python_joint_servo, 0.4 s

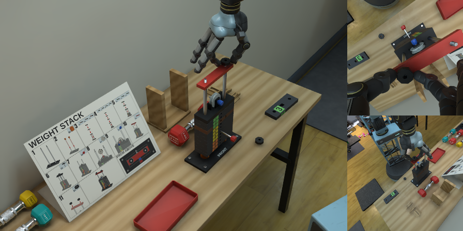R joints -4 23 6 92 -1 64 -64, 724 115 380, 1 3 -100, 26 96 4, 31, tips 0 -28 176, 30 103 173, 0 26 179, -30 99 175. Torso joints 530. Camera -248 825 1186, 67 -35 -66, -49 -87 -4
arm.servo_j([-0.078, 0.399, 0.106, 1.613, -0.011, 1.114, -1.125])
arm.gripper.move(0.031)
arm.move_thumb(0.000, -0.028, 0.176)
arm.move_index(0.030, 0.103, 0.173)
arm.move_middle(0.000, 0.026, 0.179)
arm.move_ring(-0.030, 0.099, 0.175)
torso.move(0.530)

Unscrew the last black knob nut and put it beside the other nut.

arm.servo_j([-0.138, 0.391, 0.030, 1.625, 0.022, 1.094, -0.733])
arm.gripper.move(0.040)
arm.move_thumb(0.000, -0.035, 0.176)
arm.move_index(0.030, 0.110, 0.169)
arm.move_middle(0.000, 0.032, 0.179)
arm.move_ring(-0.030, 0.106, 0.171)
